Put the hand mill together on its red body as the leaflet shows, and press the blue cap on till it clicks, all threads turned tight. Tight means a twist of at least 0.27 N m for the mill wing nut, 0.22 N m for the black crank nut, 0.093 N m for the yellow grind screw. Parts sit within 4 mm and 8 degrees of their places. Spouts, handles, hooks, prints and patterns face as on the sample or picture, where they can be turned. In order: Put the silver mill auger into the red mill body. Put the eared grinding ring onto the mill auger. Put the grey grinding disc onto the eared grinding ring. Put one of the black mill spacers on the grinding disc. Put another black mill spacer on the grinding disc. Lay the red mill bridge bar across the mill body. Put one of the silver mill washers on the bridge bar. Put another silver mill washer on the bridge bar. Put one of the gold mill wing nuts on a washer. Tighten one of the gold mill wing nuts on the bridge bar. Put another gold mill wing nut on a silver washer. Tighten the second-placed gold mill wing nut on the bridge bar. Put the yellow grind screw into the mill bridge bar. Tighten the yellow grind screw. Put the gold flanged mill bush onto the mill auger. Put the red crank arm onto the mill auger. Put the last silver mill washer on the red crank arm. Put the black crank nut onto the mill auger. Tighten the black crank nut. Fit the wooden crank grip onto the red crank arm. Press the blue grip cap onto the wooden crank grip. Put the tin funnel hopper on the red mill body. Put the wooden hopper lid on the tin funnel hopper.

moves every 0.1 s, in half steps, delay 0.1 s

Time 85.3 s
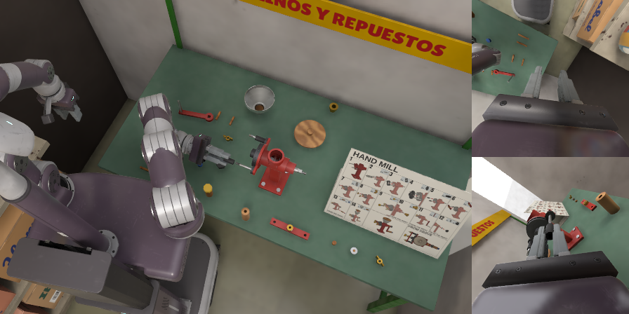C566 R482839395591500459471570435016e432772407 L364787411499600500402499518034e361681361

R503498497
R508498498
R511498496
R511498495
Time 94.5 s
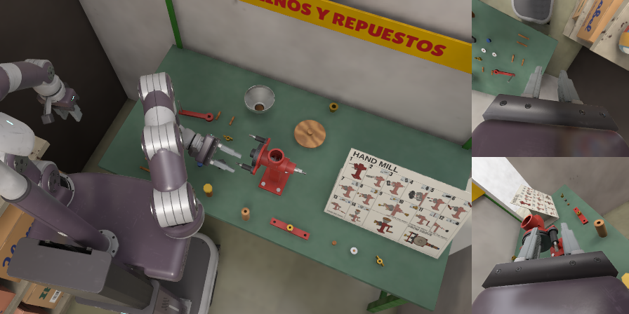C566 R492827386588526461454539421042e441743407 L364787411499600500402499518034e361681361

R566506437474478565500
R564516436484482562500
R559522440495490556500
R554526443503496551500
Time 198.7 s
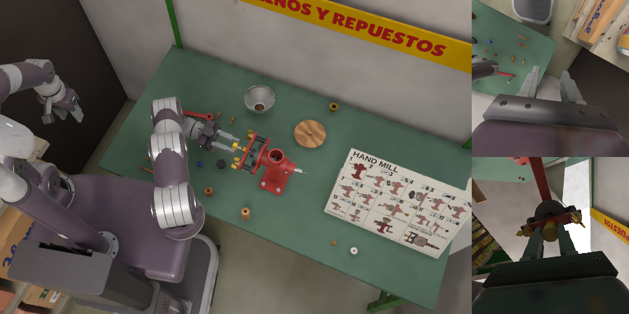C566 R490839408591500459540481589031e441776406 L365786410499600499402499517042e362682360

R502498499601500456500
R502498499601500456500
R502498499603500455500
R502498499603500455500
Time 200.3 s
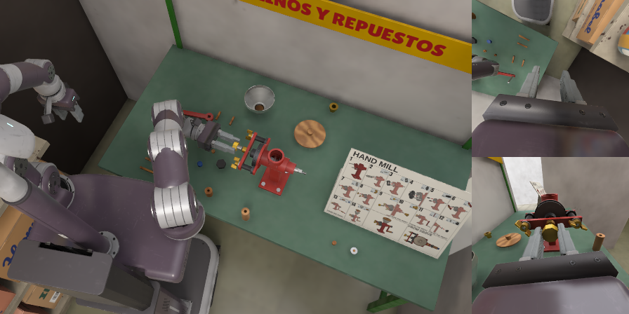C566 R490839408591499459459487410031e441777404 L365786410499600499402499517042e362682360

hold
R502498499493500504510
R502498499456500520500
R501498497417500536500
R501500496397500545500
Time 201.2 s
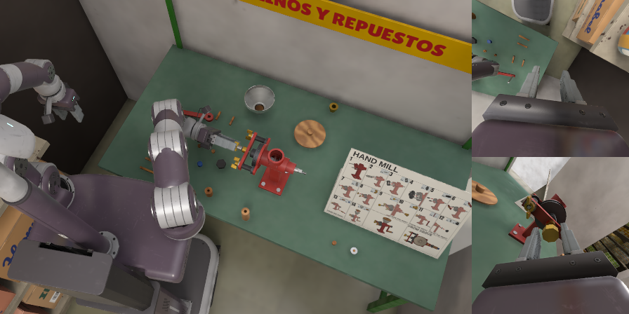C566 R490839408591499459480411459041e441777405 L365786410499600499402499517042e362682360

R501500497392500549500
R501500497393500548500
R499498498393500546500
R499498498391500547500
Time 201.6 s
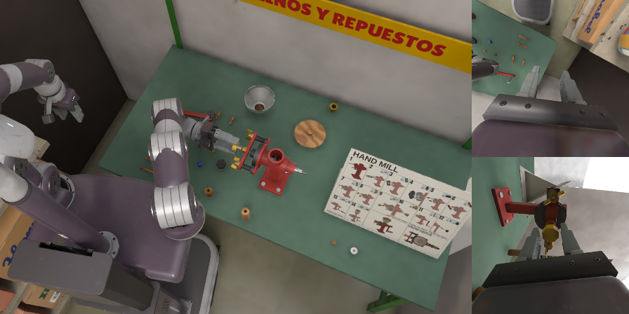C566 R490839408591499459515407534041e441776406 L365786410499600499402499517042e362682360

R499500498391500547500
R501500497393500548500
R502498499393500548500
R501498497391500547500
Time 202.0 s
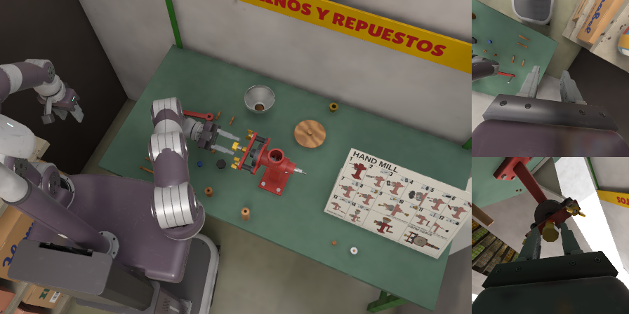C566 R490839408591499459538467586041e441776406 L365786410499600499402499517042e362682360

R499498498391500547500
R499498498393500546500
R501500497393502546500
R501500497393502546500
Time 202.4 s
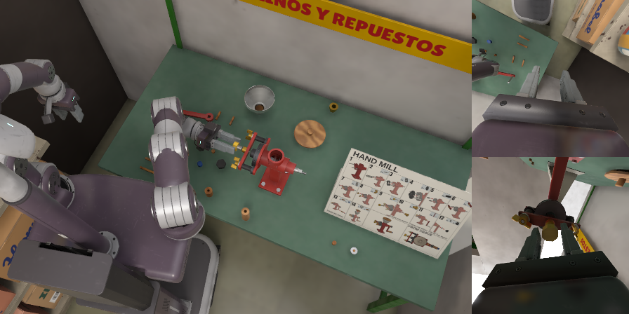C566 R490839408591499459535550579041e441776407 L365786410499600499402499517042e362682360

R501498497393500548500
R499498498392500549500
R500498500391500547500
R502500499393500546500
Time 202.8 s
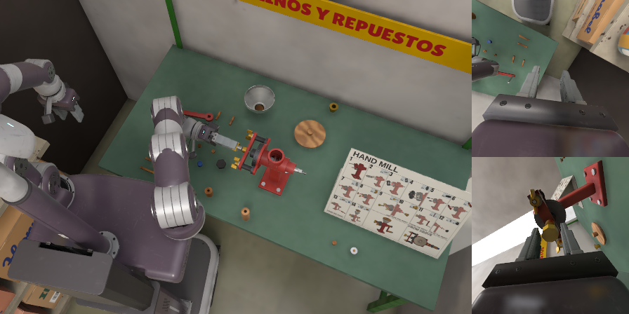C566 R490839408591500459508598517041e441775407 L365786410499600499402499517042e362682360

R501500497393500546500
R501498497392500549500
R499498498399500544460
R499498498436500529500
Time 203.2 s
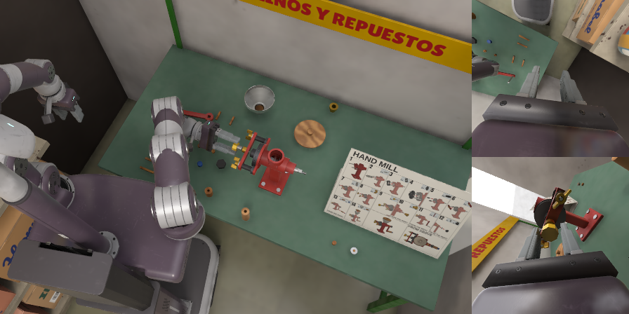C566 R490839408591500459475579443041e441776407 L365786410499600499402499517042e362682360

hold
hold
R501498497508500498500
R501498497544500480500
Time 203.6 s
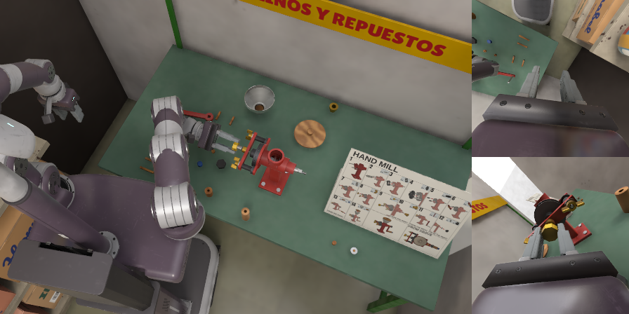C566 R490839408591500459466556424031e441776407 L365786410499600499402499517042e362682360

R501498497585500463500
R501498497605500455500
R501500497608500451500
R501500497609500453500
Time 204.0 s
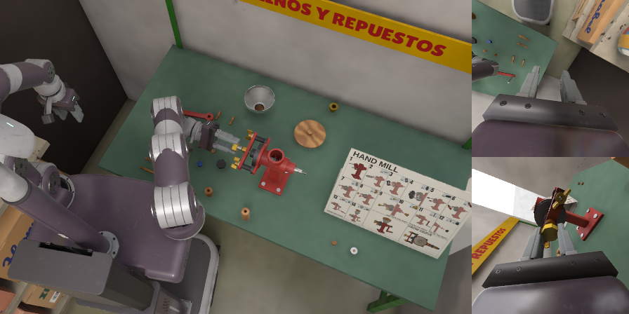C566 R490839408591500459483591462031e441776407 L365786410499600499402499517042e362682360

R501500497609500453500
R501500497609500453500
R501500497609500453500
R501500497609500453500
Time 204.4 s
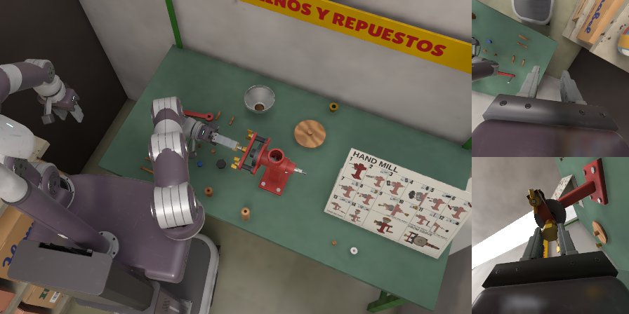C566 R490839408591500459517591538031e441776406 L365786410499600499402499517042e362682360

R501502497609500453500e499502504 Le500498500
R501502497609500453500
R501502497609500453500
R502502499609500453500
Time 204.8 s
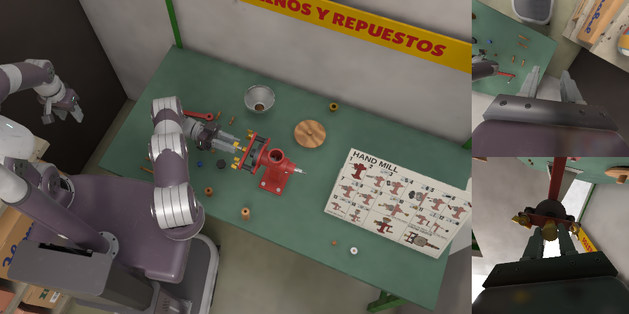C566 R490839408591499459539528588031e441775407 L365786410499600499402499517042e362682360

R502502499609500453500
R502502499609500453500
R502502499609500453500
R502502499609500453500
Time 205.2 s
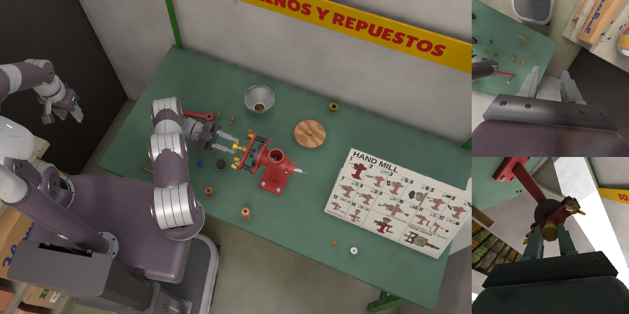C566 R490839408591499459534445576031e441776406 L365786410499600499402499517042e362682360

R503502501611500453500
R503502501611500453500
R503500501609500453500
R503500501609500453500
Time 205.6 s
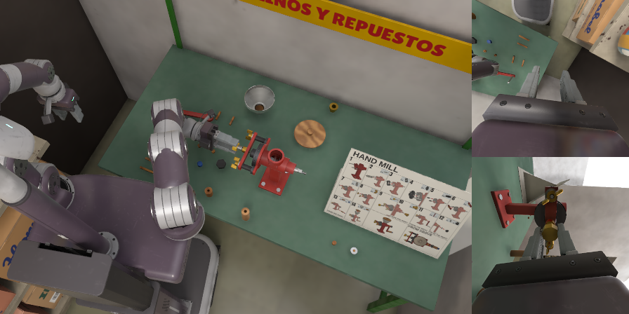C566 R490839408591499459504401511031e441776405 L365786410499600499402499517042e362682360

R503500501609500453500
R503500501609500453500
R503500501609500453500
R503498501611500453500
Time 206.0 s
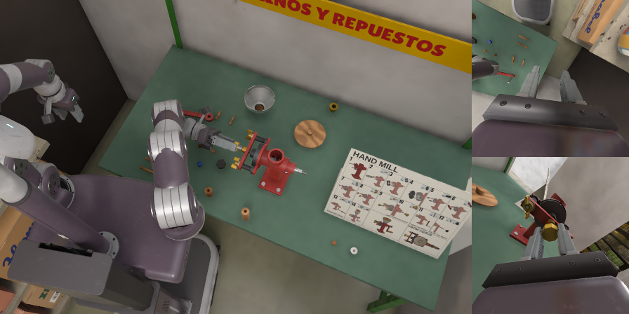C566 R490839408591499459472426439031e441777404 L365786410499600499402499517042e362682360

R503498501603500455500e501498502 Le500498500
R502498499566500471500
hold
hold
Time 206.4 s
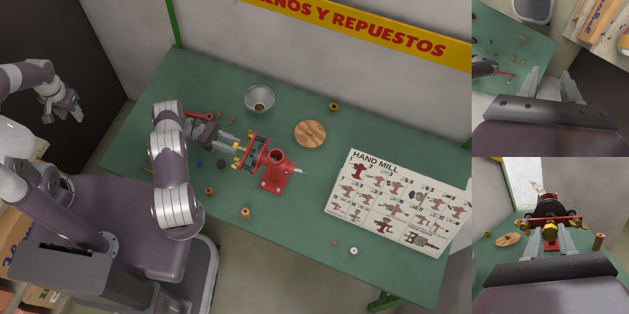C566 R490839408591499459459490409031e441777404 L365786410499600499402499517042e362682360

hold
R502498499456500520510
R502498499413500538500
R501500497393500546500
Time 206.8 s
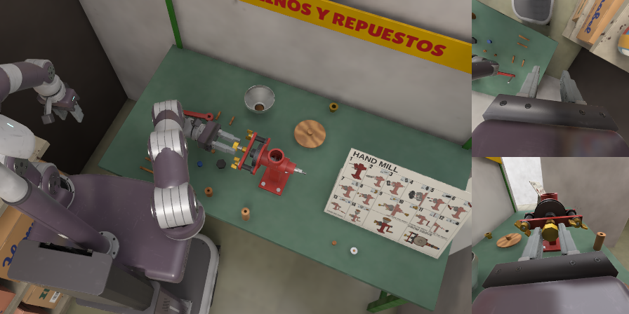C566 R490839408591500459459480411041e441777405 L365786410499600499402499517042e362682360

R499500498392500549500
R499498498392500549500
R501498497392498549500
R501498497393498548500
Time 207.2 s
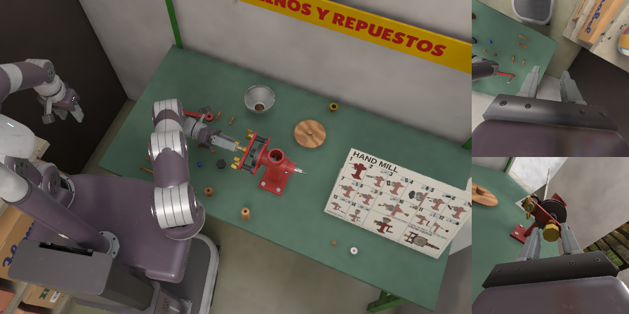C566 R490839408591500458479413455041e441776405 L365786410499600499402499517042e362682360

R499498498393500546500
R499500498393500546500
R500500500393500546500
R501498497392500549500
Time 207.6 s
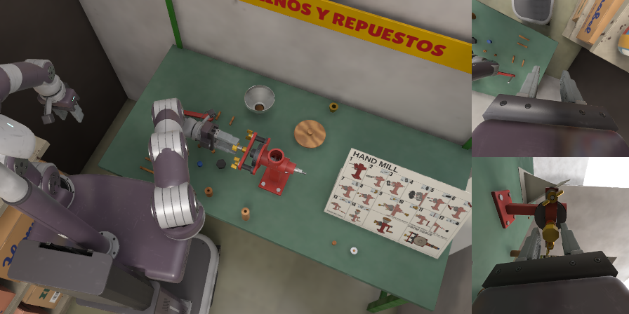C566 R490839408591499459513406530041e441776406 L365786410499600499402499517042e362682360

R501498497392500549500
R501498497393500548500
R499498498393500546500
R499498498391500547500
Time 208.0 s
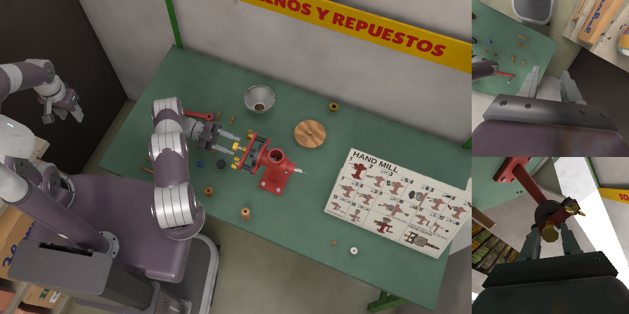C566 R490839408591500459538463585041e441776406 L365786410499600499402499517042e362682360

R501498497392500549500
R501500497393500548500
R501500497393500546500
R499498498391500547500
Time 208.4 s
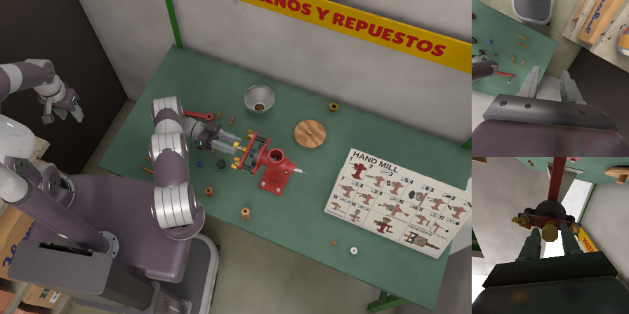C566 R490839408591500459537546581041e441776407 L365786410499600499402499517042e362682360

R499498498392500549500
R499498498393500548500
R502498499393500546500
R502498499391500547500
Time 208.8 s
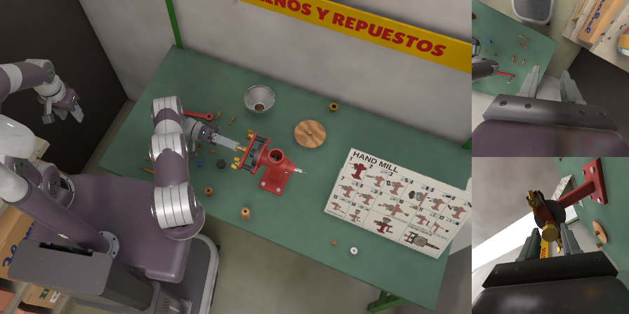C566 R490839408591500459510597521041e441775407 L365786410499600499402499517042e362682360

R501500497391500547500
R501500496393500546500
R499498498400500544460
R499498498436500529500
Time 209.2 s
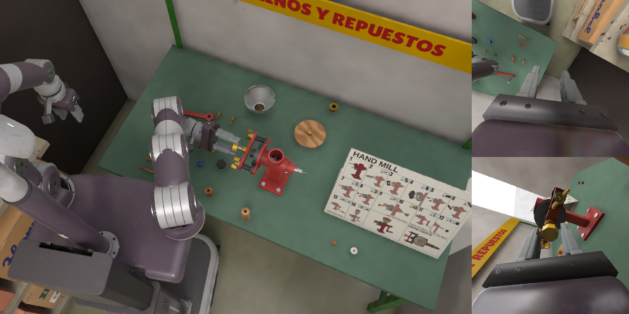C566 R490839408591499459477581447041e441776407 L365786410499600499402499517042e362682360

hold
R499498498496500501500
R499498498508500498500
R499498498545500482500
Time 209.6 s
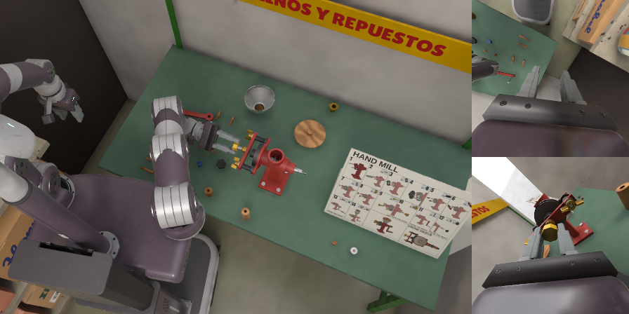C566 R490839408591499459467559426031e441776407 L365786410499600499402499517042e362682360

R499498498583500464500
R499500498603500455500
R499500498607500454500
R499500498609500453500
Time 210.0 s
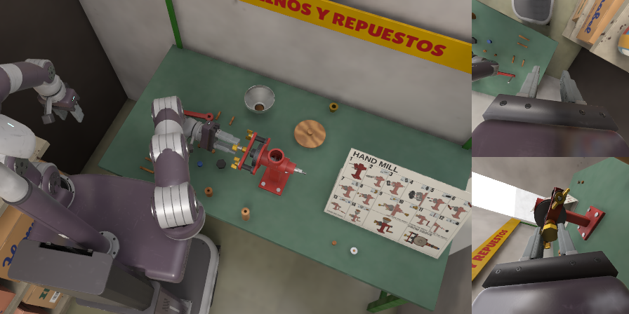C566 R490839408591499459485592464031e441776407 L365786410499600499402499517042e362682360

R499500498609500453500
R499500498609500453500
R499500498607500454500
R499500498607500454500
